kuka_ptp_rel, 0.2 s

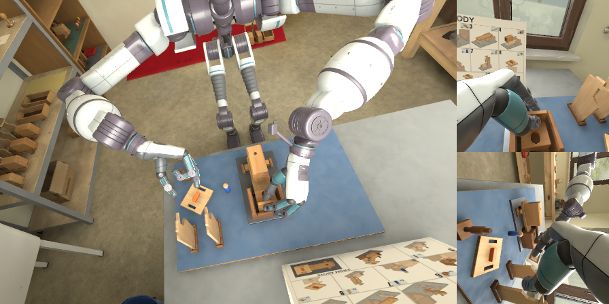R joints 99 66 -53 112 99 -48 -80, 784 -234 150, 76 14 -64, -18 98 0, 32, tips 22 22 154, 22 94 155, 8 54 93. L joints 143 39 -114 100 63 -32 101, 873 3 107, 7 -61 -79, -99 -11 0, 7, tips 22 -40 153, 31 -66 155, 6 -68 155. Torso joints 271. Base. Camera 1094 -40 771, -54 -6 -84, 15 97 -17

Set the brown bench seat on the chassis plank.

R: GRIP(31.8)
L: GRIP(8.3)
L: SET_thumb({thumb_x -0.2, thumb_y 2.1, thumb_z 0.2})
L: SET_index({index_x 0.1, index_y -1.1, index_z 0.5})
L: SET_middle({middle_x 0.0, middle_y -1.3, middle_z 0.3})
